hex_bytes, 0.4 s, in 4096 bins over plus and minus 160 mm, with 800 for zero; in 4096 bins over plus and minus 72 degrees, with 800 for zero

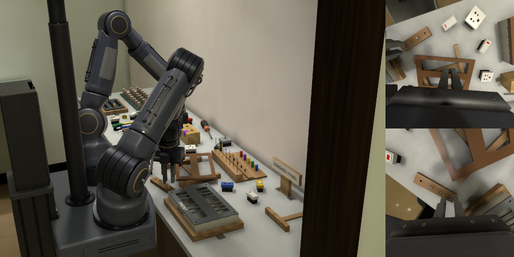R -103 765 1486, 0 100 0, 96 0 -29, 19. L -77 692 1653, 0 100 0, -6 0 100, 7. Base. Camera 1576, -1 36 93, 100 2 0

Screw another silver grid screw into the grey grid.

8047F680C7FD7F97F3D3E800800800800800800FFF800800800
